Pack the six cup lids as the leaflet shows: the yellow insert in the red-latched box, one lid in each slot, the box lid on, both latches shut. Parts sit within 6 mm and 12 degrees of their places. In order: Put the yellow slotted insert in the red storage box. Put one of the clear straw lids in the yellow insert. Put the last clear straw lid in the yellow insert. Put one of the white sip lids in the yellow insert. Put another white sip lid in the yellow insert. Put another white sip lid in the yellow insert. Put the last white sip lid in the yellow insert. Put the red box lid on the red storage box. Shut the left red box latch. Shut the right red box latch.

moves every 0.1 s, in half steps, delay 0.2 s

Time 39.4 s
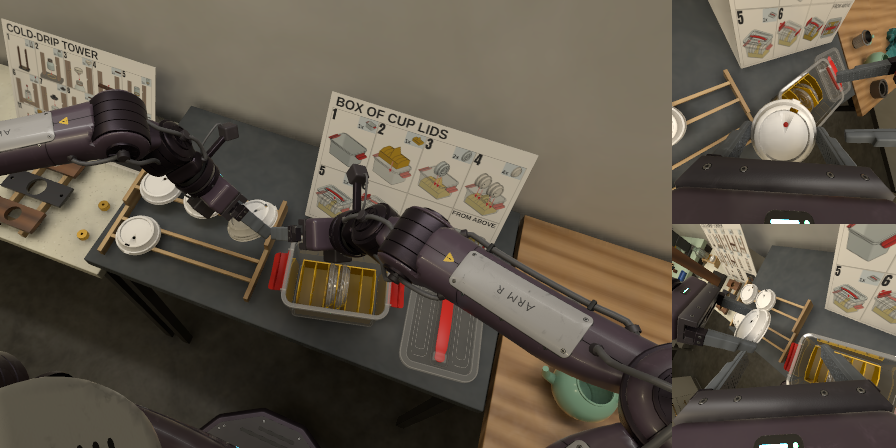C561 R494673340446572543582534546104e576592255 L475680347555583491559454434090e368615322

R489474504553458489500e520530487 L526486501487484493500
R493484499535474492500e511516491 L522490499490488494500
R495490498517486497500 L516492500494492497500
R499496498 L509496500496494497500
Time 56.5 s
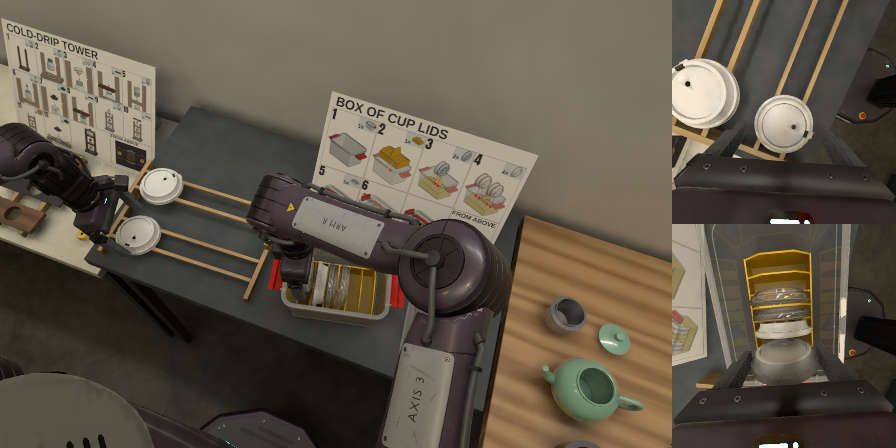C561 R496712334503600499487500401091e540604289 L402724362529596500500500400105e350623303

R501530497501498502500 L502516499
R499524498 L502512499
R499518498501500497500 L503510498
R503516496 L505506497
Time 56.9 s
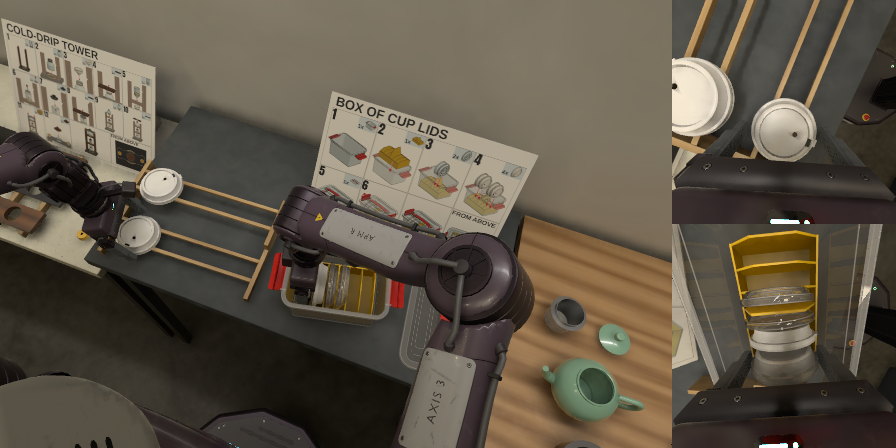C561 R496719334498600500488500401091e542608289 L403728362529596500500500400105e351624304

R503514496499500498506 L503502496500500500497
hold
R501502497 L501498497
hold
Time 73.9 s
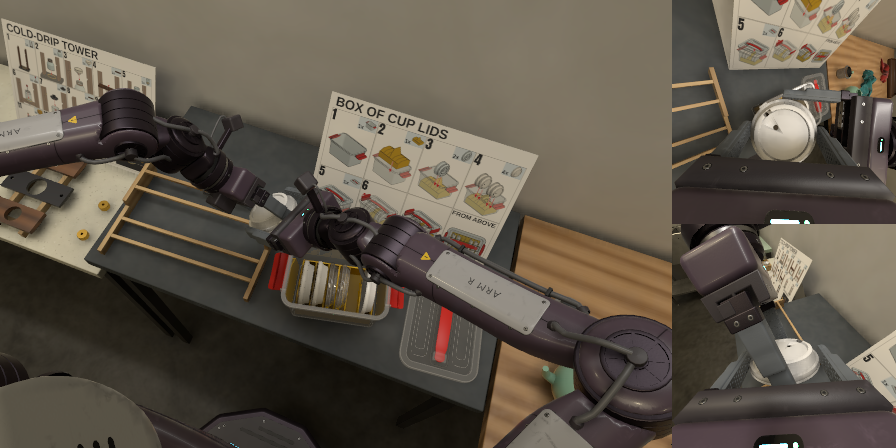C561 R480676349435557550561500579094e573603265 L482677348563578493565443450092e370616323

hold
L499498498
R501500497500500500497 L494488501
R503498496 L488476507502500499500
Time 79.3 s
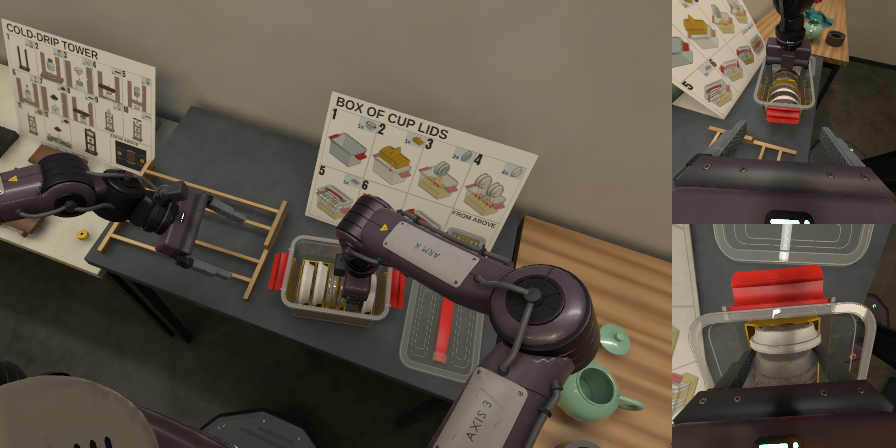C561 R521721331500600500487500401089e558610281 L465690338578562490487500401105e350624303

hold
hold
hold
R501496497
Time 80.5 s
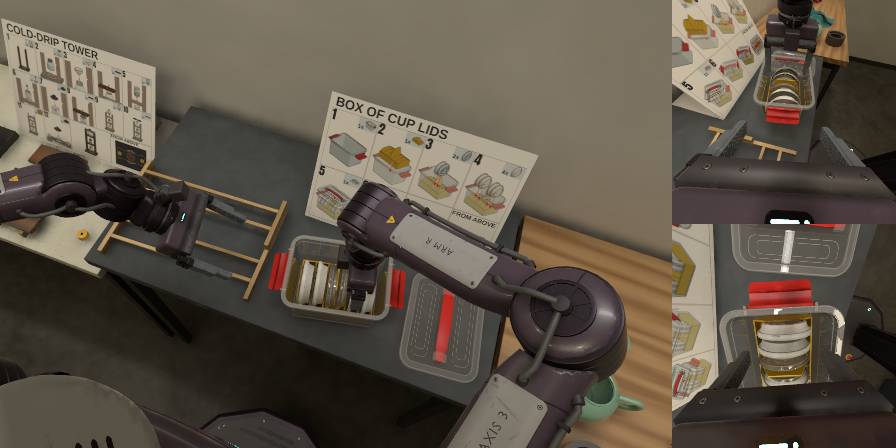C561 R524704329501600502496502400097e563596273 L465690338578562490487500401105e350624303

R592474455515422489500e570498413
R599496452515416485500e577528404
R597514453514414481500e577560400
R594526455513418479500e568578396
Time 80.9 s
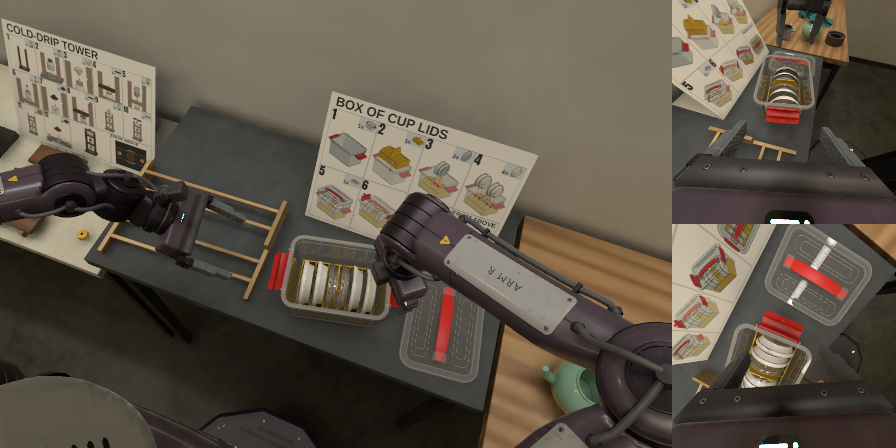C561 R541695321503599513548510413097e579595252 L465690338578562490487500401105e350624303

R587538456511424478500e551578398
R577542462509434479500e532556409
R553534472507452484500e517540436
R531522482506470490500e509532458
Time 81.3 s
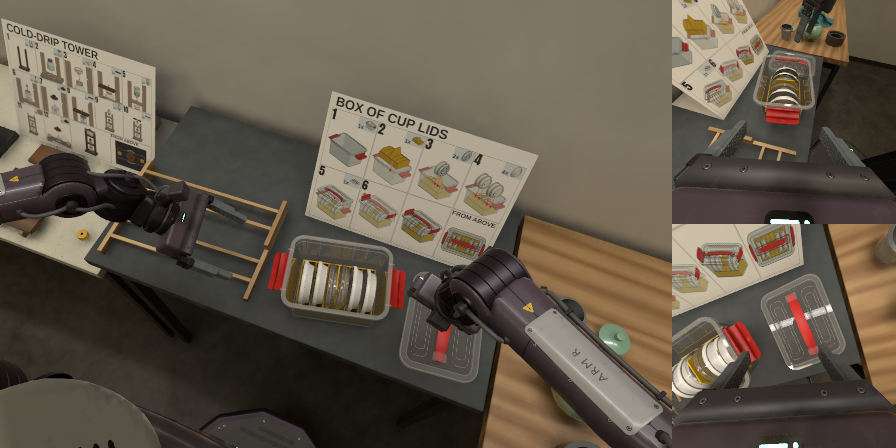C561 R561701311507596526590505456097e590610230 L465690338578562490487500401105e350624303

R516510491502486495500e504518482
R505502497501496497500
hold
R496498497500500500500
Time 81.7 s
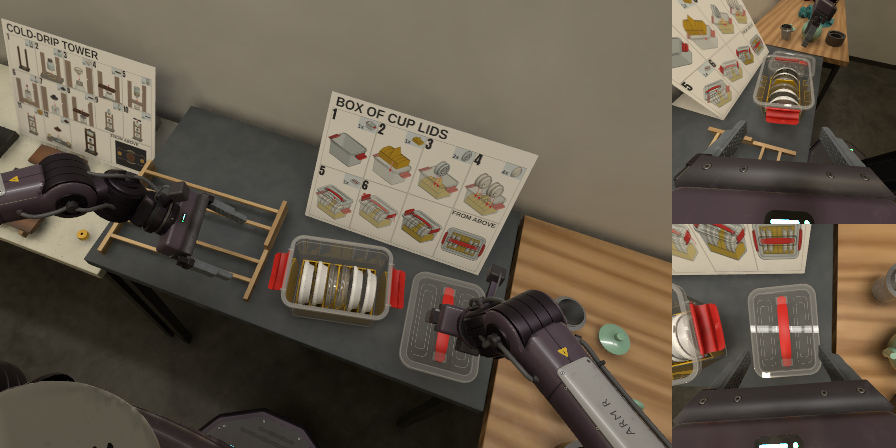C561 R568706308507595530597500475097e591615223 L465690338578562490487500401105e350624303

R497500499500500500491
R499510503
R502526508500500500468
R504548516
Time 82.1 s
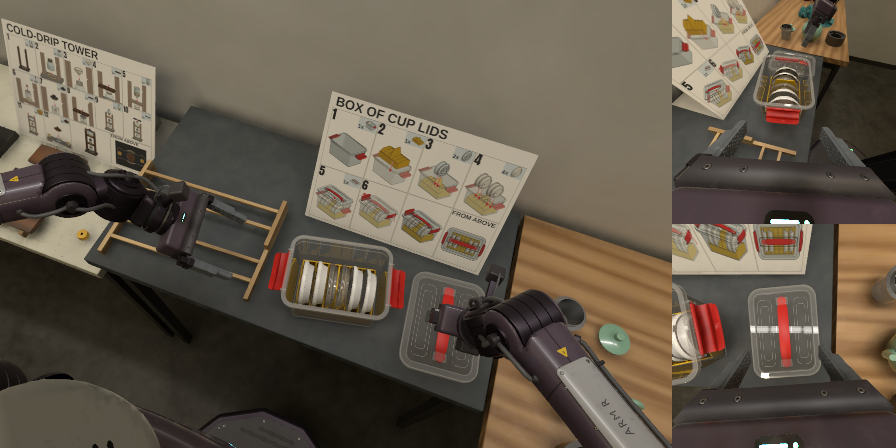C561 R568707309508595530597500475097e591615224 L465690338578562490487500401105e350624303

R507566521500500500460
R508572523
R506568519500500500485
R504554516
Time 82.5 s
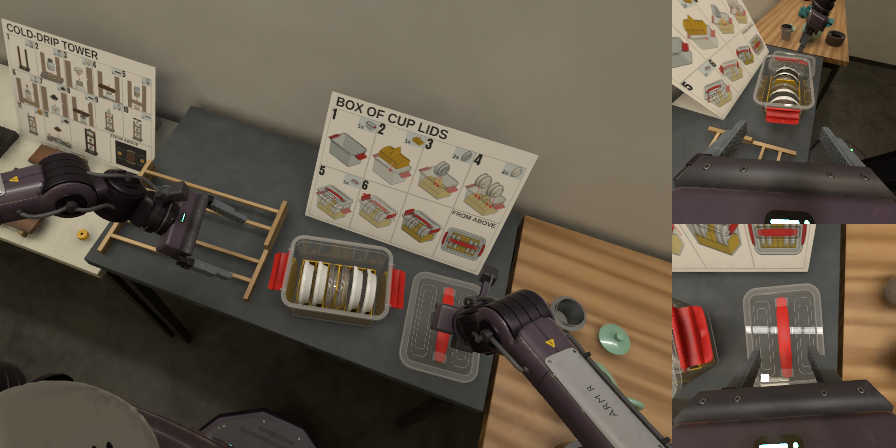C561 R569718313508595529597500475052e591619232 L465690338578562490488500401105e350624303

R502538512
R501522506
R501512502503500501460e499512503
R500504500503500501460e501512497
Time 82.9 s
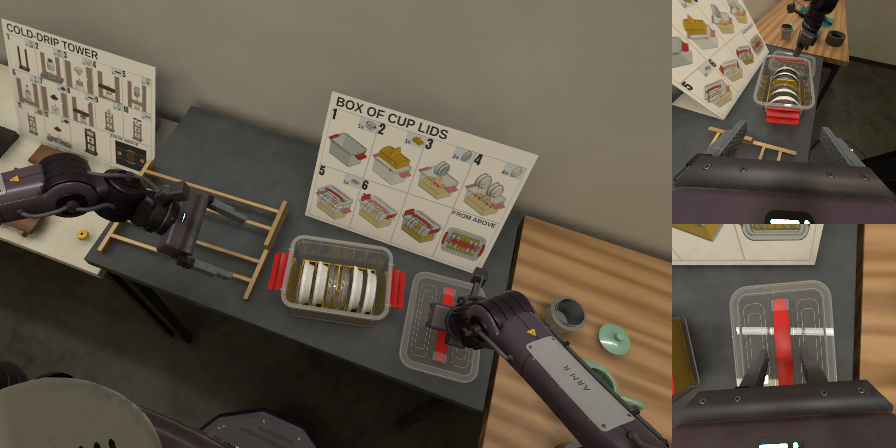C561 R570730317508595529597500475044e590623238 L465690338578562490487500401105e350624303

R501500497500500500469
hold
hold
R499490498
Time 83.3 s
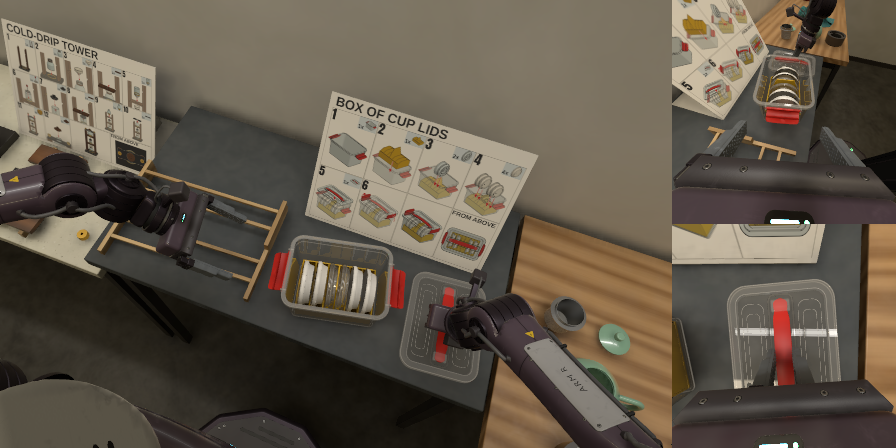C561 R570731317507595530597500475022e590624237 L465690338578562490487500401105e350624303

R499476498
R502452499
R503428496
R501406497
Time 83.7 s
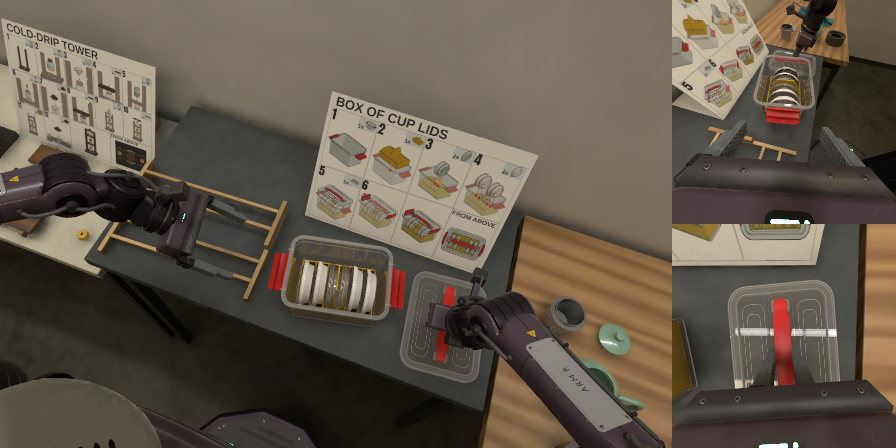C561 R570727317507595530597500475022e590622235 L465690338578562490487500401105e350624303

R499396498500496500500
R488404502500482500500
R472420507500466500500e497472499
R450444512500448500500e495472512
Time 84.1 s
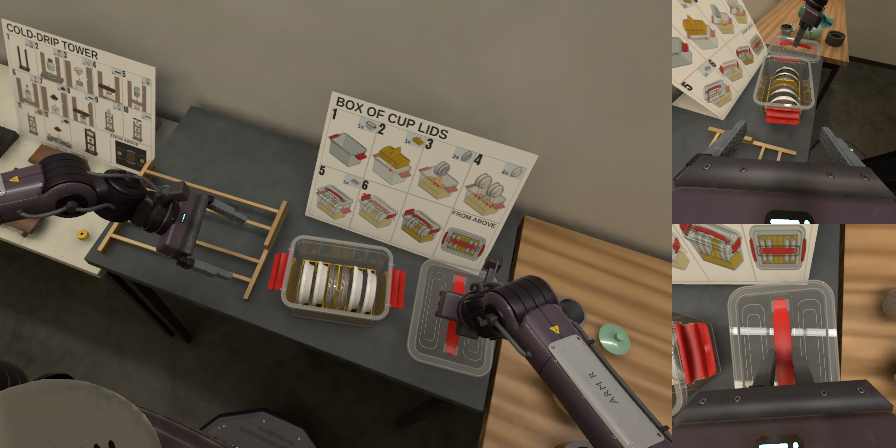C561 R570707317506595531598501478022e591616229 L465690338578562490487500401105e350624303

R431464516500434500500
R417482519500426500500
R407492522500424500500
R400498526500424500500
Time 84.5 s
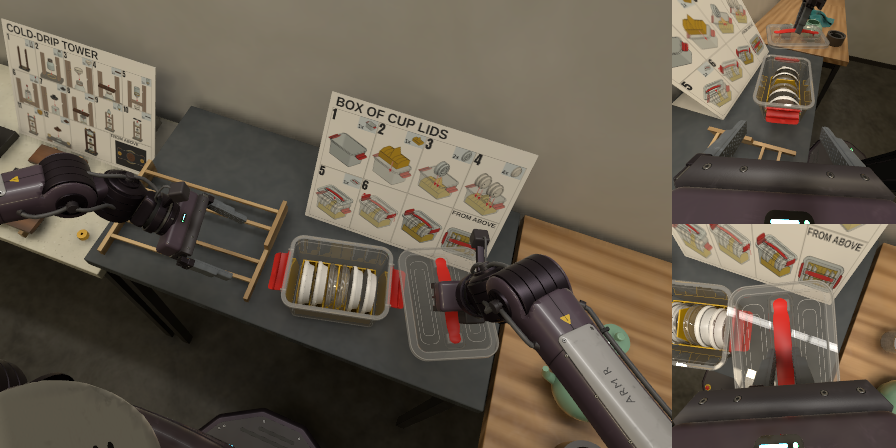C561 R556696321491595530596500528022e590612233 L465690338578562490487500401105e350624303

R397500525500424500500
R397500525501422502500e463482585
R399500524501424502500
R406500520500428500500
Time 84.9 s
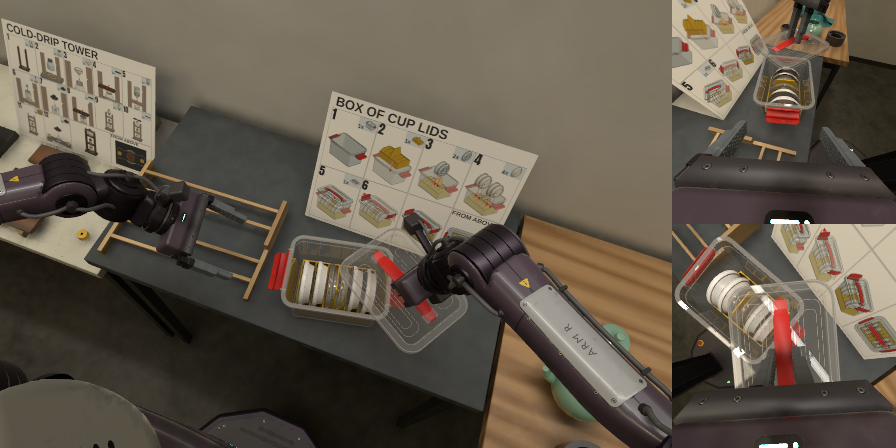C561 R536696326478595521569500572022e584608250 L465690338578562490487500401105e350624303

R414502518500434500500
R438500512501452502500
R462500505501470502500
R482498501501484502500
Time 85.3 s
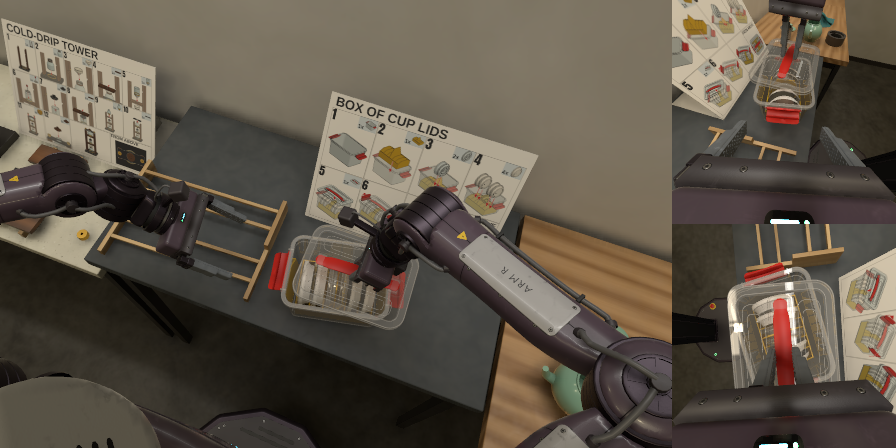C561 R516696331470595506523501597022e574606266 L465690338578562490487500401105e350624303

hold
hold
hold
R501504497 L501498497500500500487
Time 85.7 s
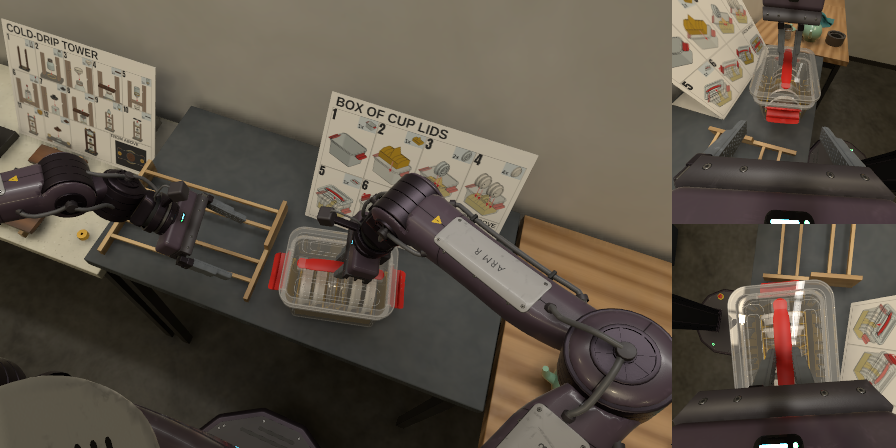C561 R512696332469595504513500599022e572606268 L465690338578562490487500401105e350624303

R499512498 L501498497500500500460
R499518498 L501498497500500500460
R501522497 L501498497500500500460
R501522497
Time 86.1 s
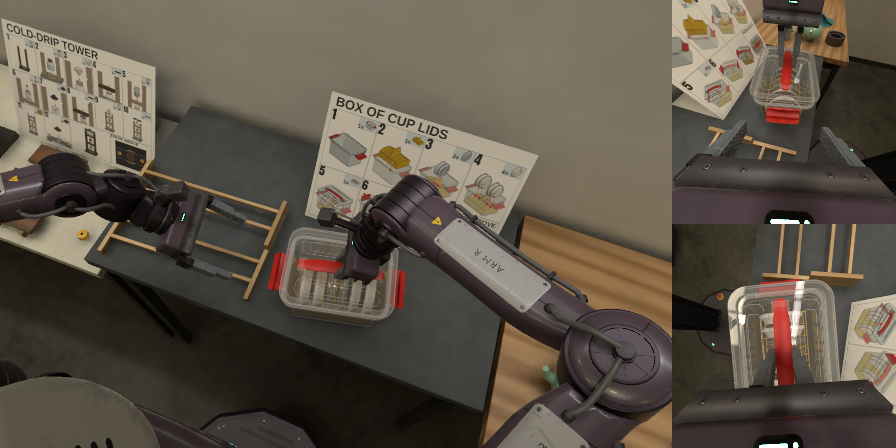C561 R512699332469595504513501599022e572607269 L465690338578562490487500401105e350624303

R501518497 L501498497500500500460
R501512497 L501498497500500500460
R501508497500500500516 L501500497502500499460
L501500497502500499470
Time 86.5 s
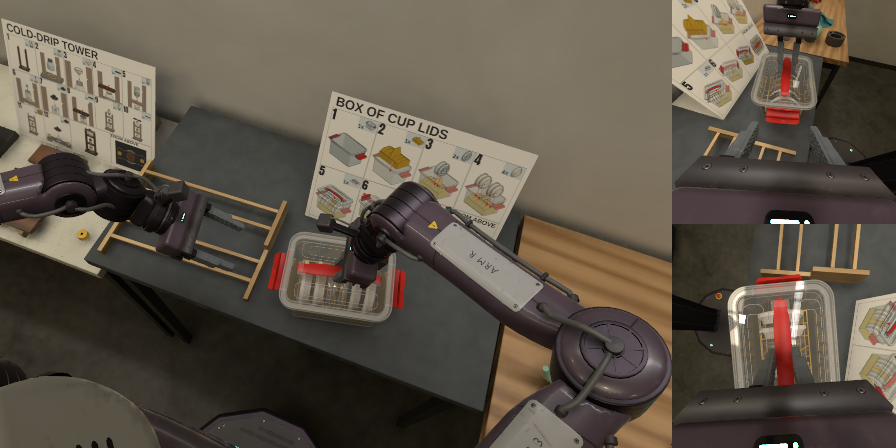C561 R512703332469595504513501599022e571609269 L465690338578562490487500401050e350624303

hold
hold
R501500497
hold
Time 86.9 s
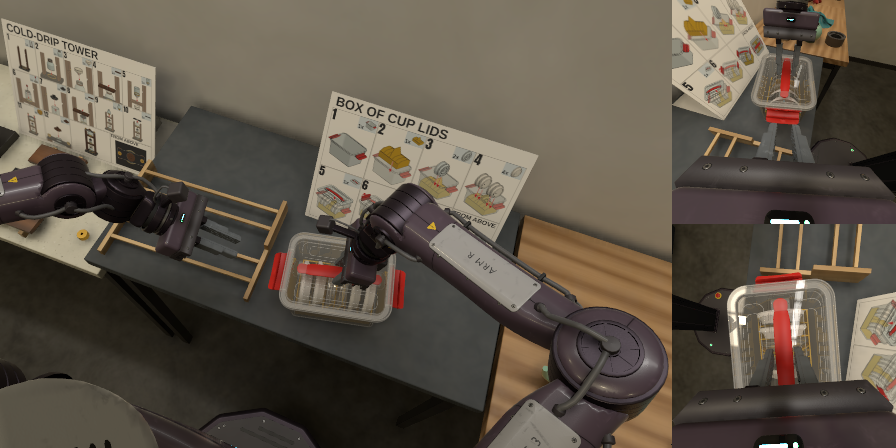C561 R512704332469595503513501599038e571609270 L465690338578561490487500401020e350624303

hold
R505488497 L503502496
R511478496501500502500 L503510498
R528472493502500508497 L505520497
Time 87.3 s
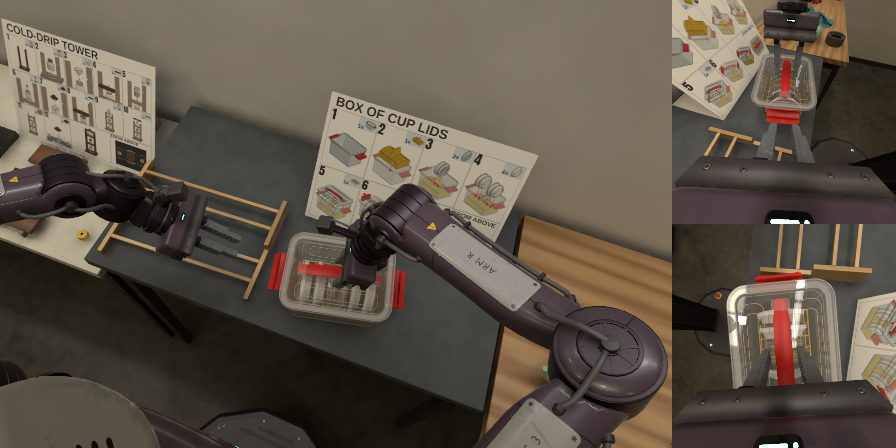C561 R512703332469595503513501599038e571609269 L465690338579561490487500401020e350624303

R550472491503500517493 L509528495
R573480487505500529500 L513536495
R590492484505500538487 L514544497500502500500
R599500484506502543500 L516548496
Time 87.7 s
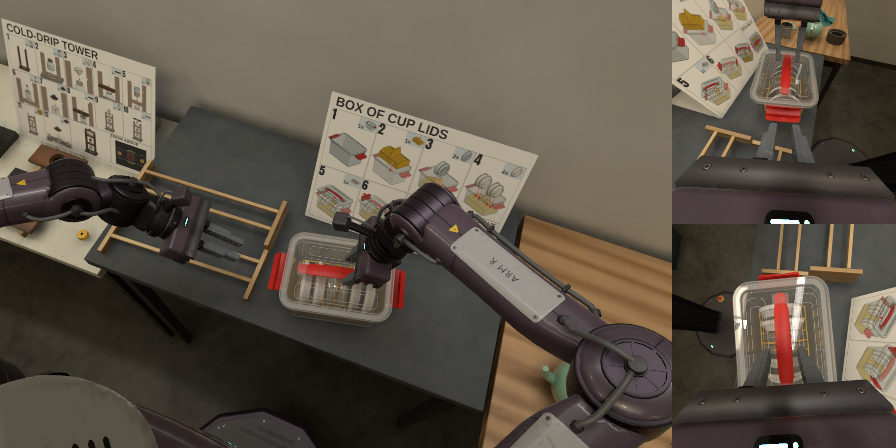C561 R520698331460592505513500599037e579610259 L466695338578561490487500401020e352625306

R599502484506500543496 L516550496e528510535
R594510484506500540500 L517548497
R582520486506500536500 L517542497
R560542489505500525500 L516536496
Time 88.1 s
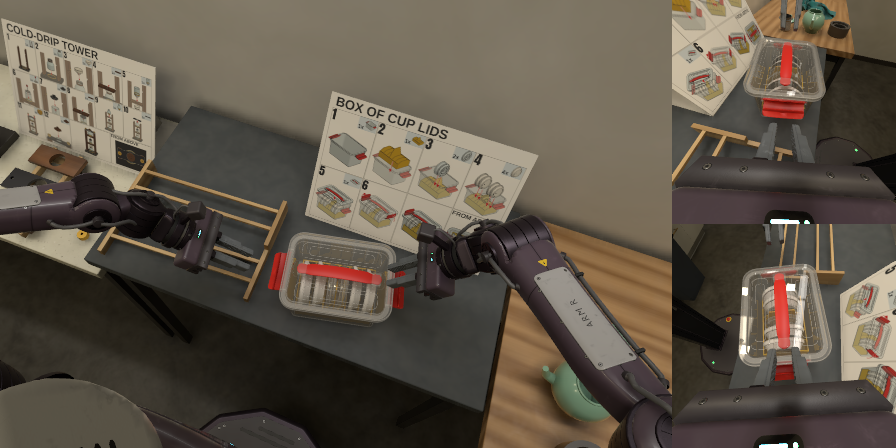C561 R542698328433574509513500599021e586616247 L470706337578561489486500401020e357627312

R535558492501500513500 L514526497
R507560496 L511520496
R487552501501500502500 L508514498
R482536501 L505508497
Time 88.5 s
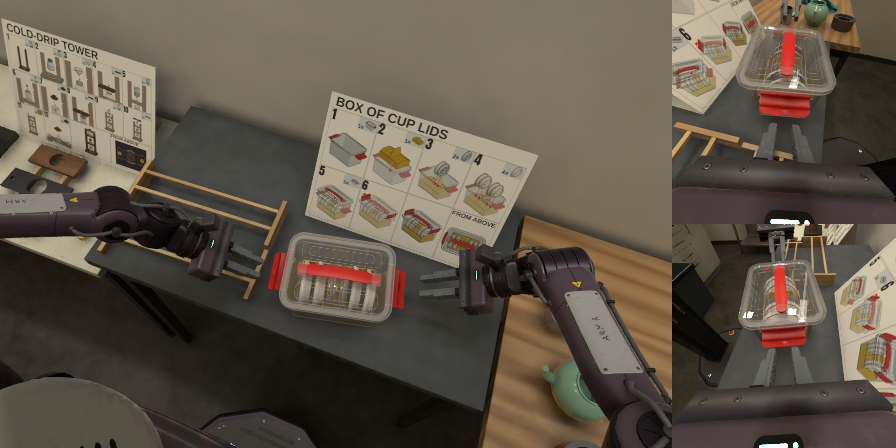C561 R553710326422562510513500599021e585624251 L474714337578561489487500401020e361630315

R486520499 L503504498
R493508499
L501500497
hold
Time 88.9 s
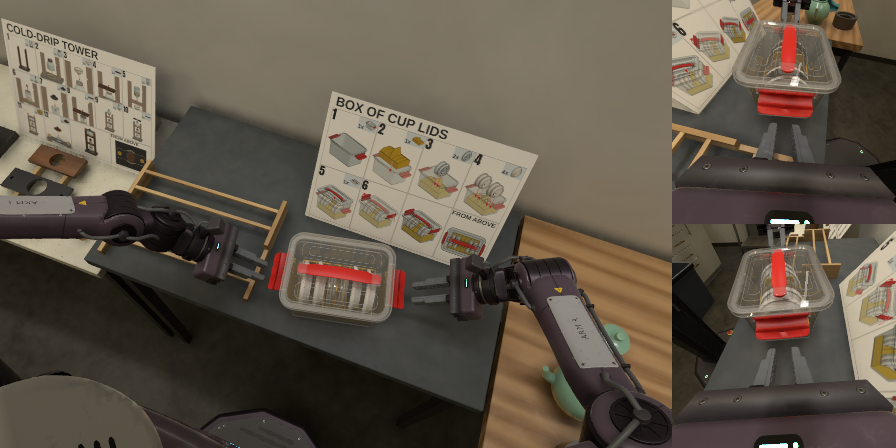C561 R550716326422561511513500599021e584628252 L475716337578561489486500401020e362631316

R498498497
hold
L499498498
hold
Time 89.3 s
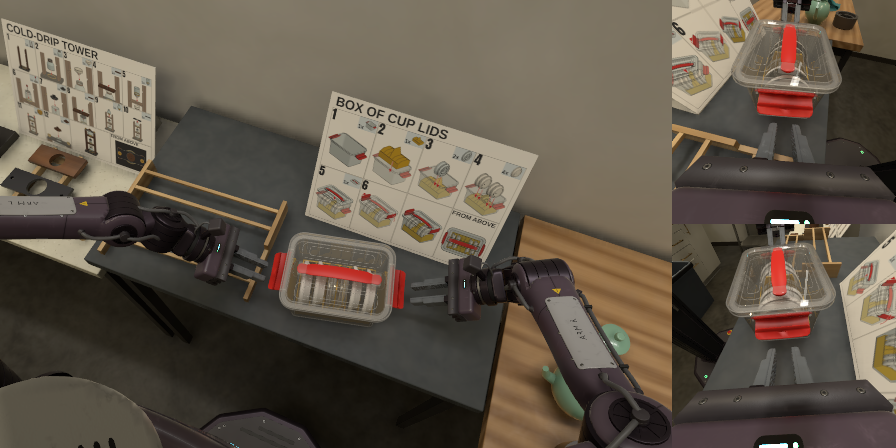C561 R550716326422561511513500599021e584628252 L475716336578561490487500401020e362631316

R499498498 L497498499
hold
R497498499
hold
R499498498
hold
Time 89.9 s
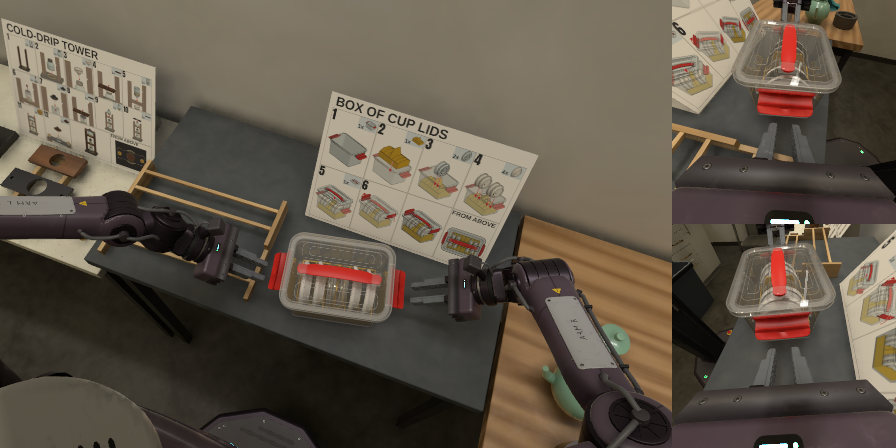C561 R550716326422561511513500599021e584628252 L475716337578561490487500401020e362631316

R492498498 L506498499
R479502500 L517500497
R475502500 L520500495501500502500
R482496501 L518496495
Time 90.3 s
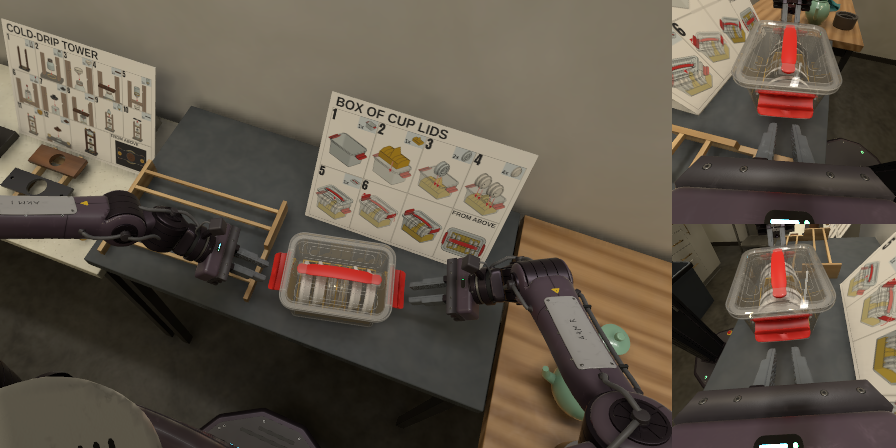C561 R548716327422561511513500599021e584628252 L477716336578561490487500401020e363631317

R490486499 L511488496
R496480497 L503480496
R496472497 L501472497
R496470497 L498470497
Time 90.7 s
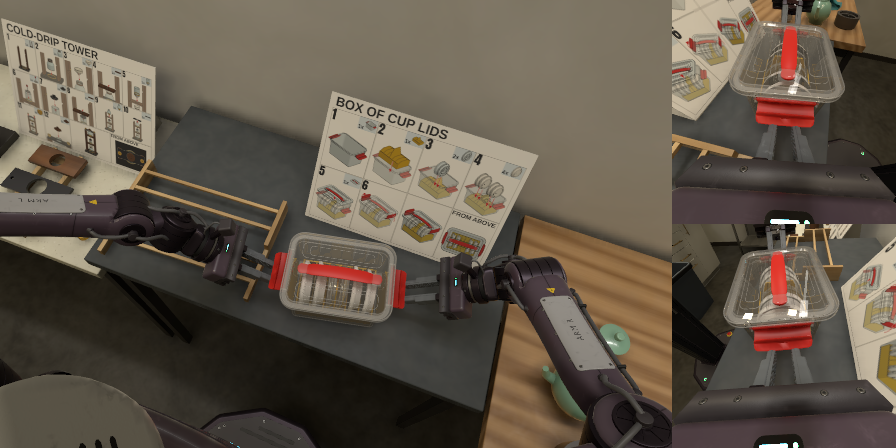C561 R546714327422562511514500599021e585627251 L479714336578562490487500401020e364631318

R495470498 L501470497
R493472499500500500500 L503472498
R494476501 L508476498
R489480501 L511482496
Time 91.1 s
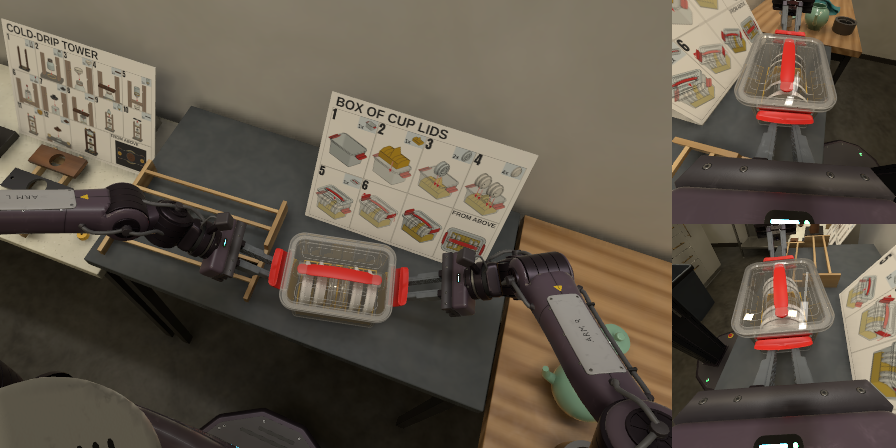C561 R545708327422562511514500599021e586624249 L479708336578562490487501401020e362629317

R484486500 L513488495
R484492500 L511492496
R486494499 L510494497
R487496498 L510494497
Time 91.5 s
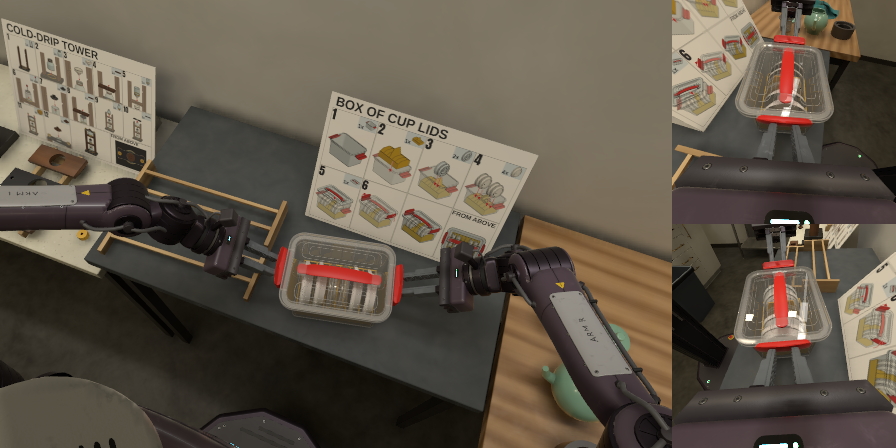C561 R543705327422562511514500599021e586623248 L482706336578562490487500401020e363629318

R490498499 L508496498
hold
hold
R503494498 L495494498
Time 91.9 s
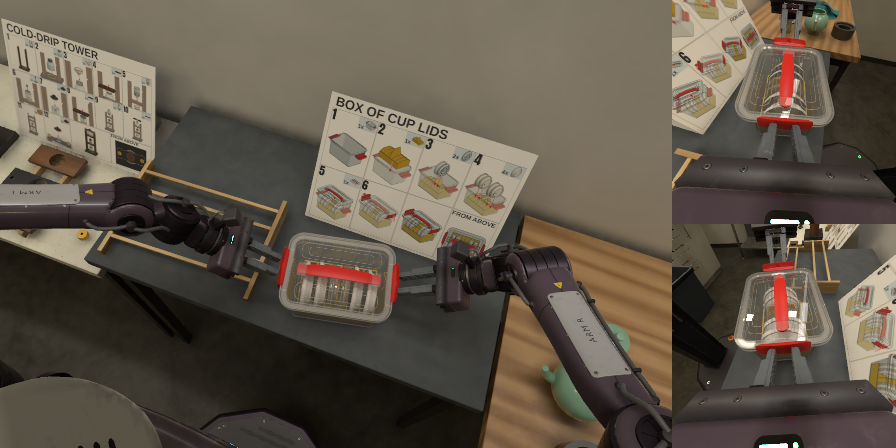C561 R542705327422562511514500599021e586623248 L483705336578562490487500401020e364629318

R516486496500500500524 L484486500499500498526
R536472491 L463472503
R553458489500500500540 L443456504500500500540
R560442489500500500540 L434444505500500500540
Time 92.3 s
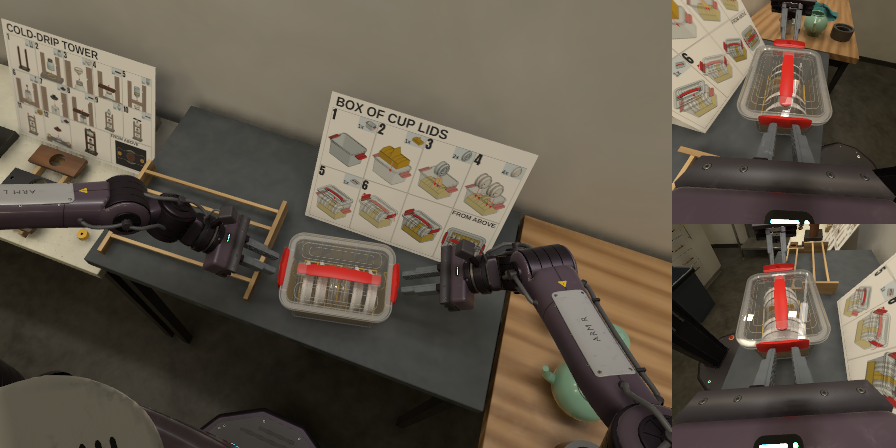C561 R546702327422562511514500599023e587621247 L479702336578562490487500401020e360627315

R560438489500500500540 L437438506500500500540
R548448492500500500540 L451450507500502500540
R529466495500500500540 L468468504500502500540
R515484498500498500529 L485484502500500500540
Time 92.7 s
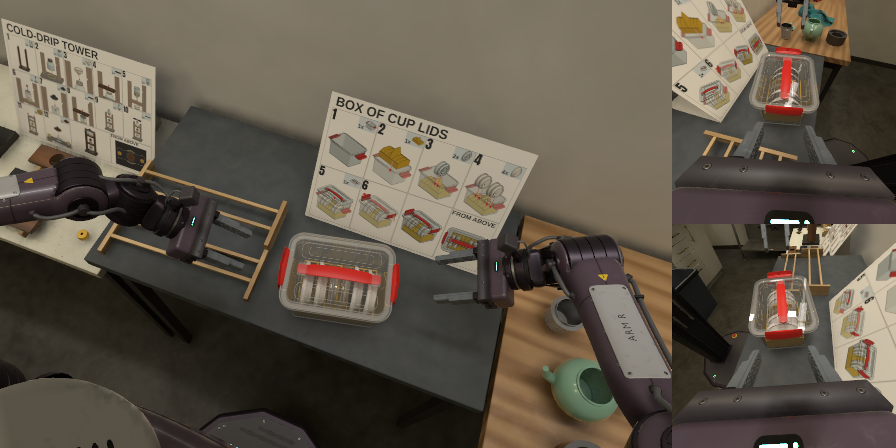C561 R559690325422562511514500599081e587614246 L466690338578562490486500401060e351624304

L496494500498500501540
L499498498498500501540
L499500498500500500529
hold
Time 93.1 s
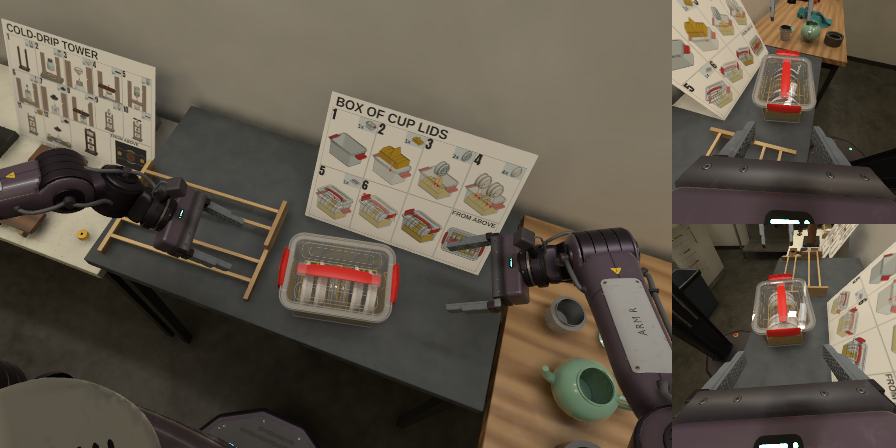C561 R561688325422562511513500599110e586612247 L464688338578562489486500401102e349623303

R498498497
L499498498
hold
hold
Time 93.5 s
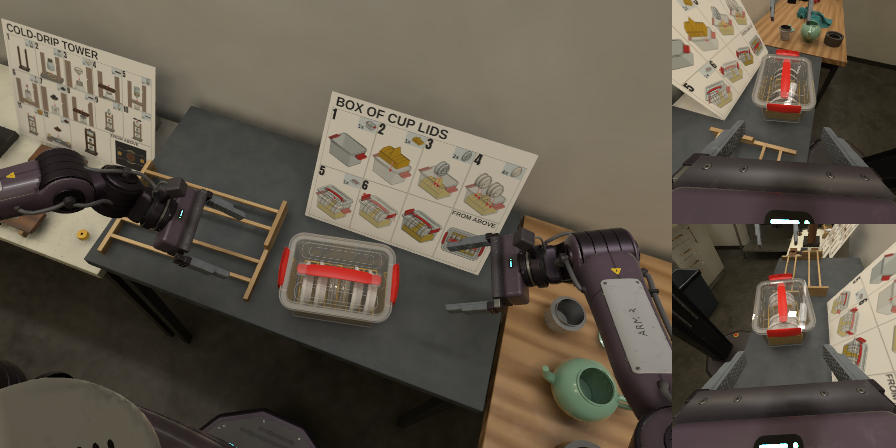C561 R561688325422562511513500599110e586612246 L464688338578562489486500401110e349623302

hold
hold
hold
hold
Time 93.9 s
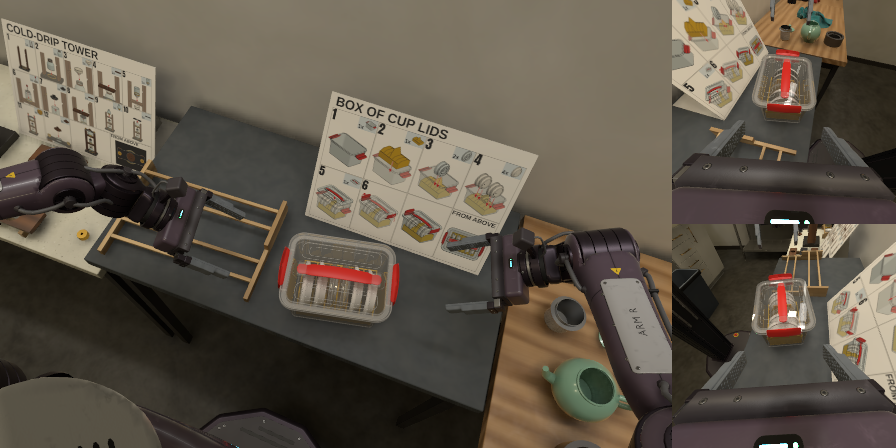C561 R561688325422562511513500599110e586612246 L464688338578562489486500401110e349623302

hold
hold
hold
hold
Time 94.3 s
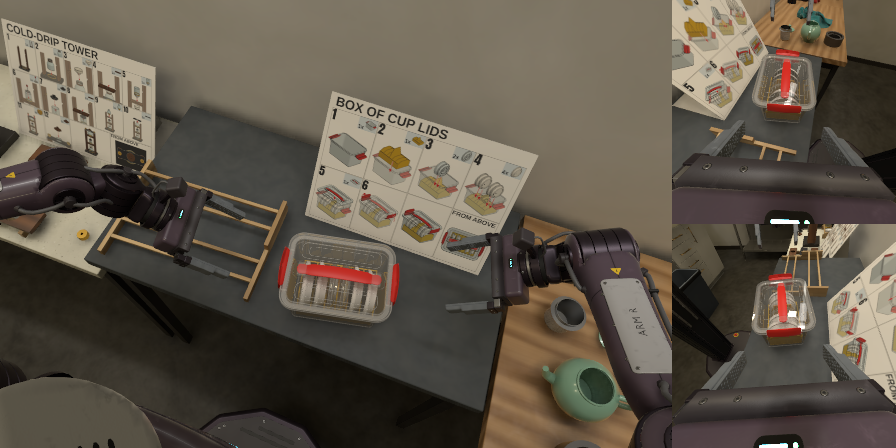C561 R561688325422562511513500599110e586612246 L464688338578562489486500401110e349623302

done
